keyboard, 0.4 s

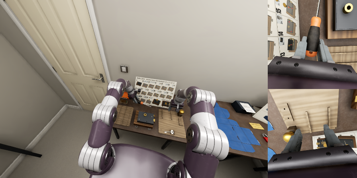R 361 717 445, 1 100 1, -98 0 20, 60. L 29 732 565, 42 90 -11, -40 8 -91, 32. Base. Camera 1748, 0 71 71, 100 0 0

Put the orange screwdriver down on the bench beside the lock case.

L> a2 f68 w6 q1 x12
